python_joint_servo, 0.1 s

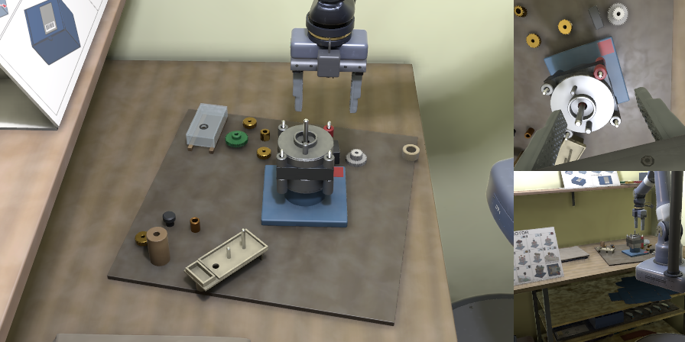R joints 30 23 94 0 63 -97, 410 -198 196, 0 0 -100, -92 38 -1, 74. Torso joints 476. Camera 823 742 942, -23 -72 -65, -95 32 -2
arm.servo_j([0.515, 0.400, 1.641, -0.001, 1.095, -1.694])
arm.gripper.move(0.074)
torso.move(0.476)

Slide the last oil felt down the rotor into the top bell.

arm.servo_j([0.572, 0.353, 1.736, -0.002, 1.050, -1.749])
arm.gripper.move(0.046)
